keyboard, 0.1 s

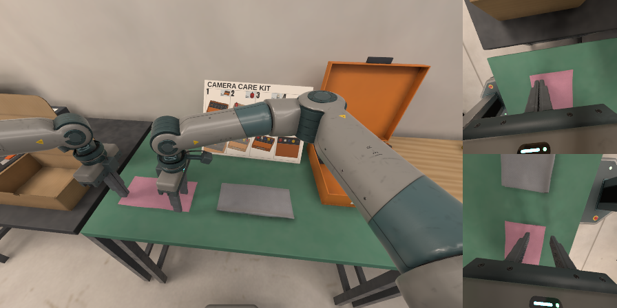R -159 512 324, -8 100 1, -11 0 -99, 54. L -364 528 361, 8 100 -1, 10 0 99, 1. Base. Head 0 44. Camera 562, 0 69 72, 100 0 0

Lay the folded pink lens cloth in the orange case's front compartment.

R> f5 s2 L> z5
